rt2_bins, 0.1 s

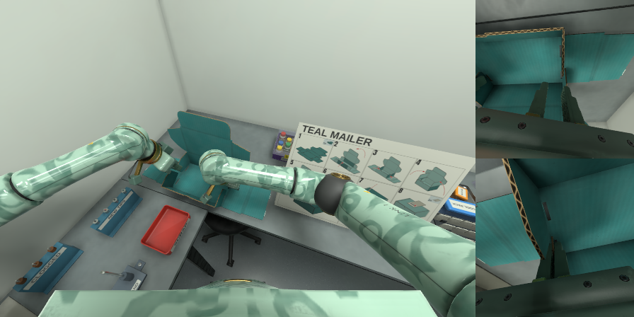R 450 31 32, 34 -13 -93, 36 93 0, 2. L 486 226 98, 36 -19 -91, 61 79 8, 24. Base. Head 0 50. Camera 125 0 565, 64 0 -77, 0 -100 0

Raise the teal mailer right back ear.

0 128 128 128 128 128 128 255 128 130 126 123 126 140 200 128 128 128 128 128
